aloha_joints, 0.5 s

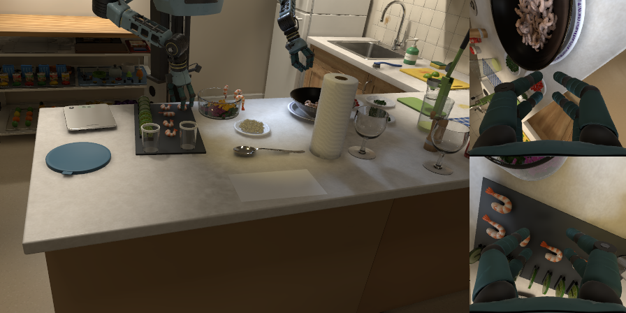R joints 43 71 -66 100 83 -69 34, 412 -335 1004, -4 18 -98, 99 -16 -7, 53, tips 19 -35 131, 19 35 131, -19 35 131, -19 -35 131. L joints 70 70 -96 118 35 -59 77, 511 307 1073, 57 12 -81, -80 -13 -58, 15, tips 19 16 131, 19 -15 131, -19 -16 131, -19 15 131. Torso joints 912. Base. Camera 1549 -1264 1570, -59 65 -47, 71 70 9
[1.216, 1.228, -1.668, 2.055, 0.603, -1.035, 1.337, 0.13, 0.019, 0.016, 0.131, 0.019, -0.015, 0.131, -0.019, -0.016, 0.131, -0.019, 0.015, 0.131, 0.749, 1.247, -1.160, 1.745, 1.450, -1.196, 0.595, 0.48, 0.019, -0.035, 0.131, 0.019, 0.035, 0.131, -0.019, 0.035, 0.131, -0.019, -0.035, 0.131, 0.912, 0.000, 0.000, 0.000]

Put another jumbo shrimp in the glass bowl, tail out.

[1.216, 1.227, -1.669, 2.054, 0.603, -1.037, 1.337, 0.13, 0.019, 0.016, 0.131, 0.019, -0.016, 0.131, -0.019, -0.016, 0.131, -0.019, 0.016, 0.131, 0.658, 1.300, -1.140, 1.592, 1.601, -1.024, 0.319, 0.48, 0.019, -0.036, 0.131, 0.019, 0.035, 0.131, -0.019, 0.035, 0.131, -0.019, -0.035, 0.131, 0.912, 0.000, 0.000, 0.000]
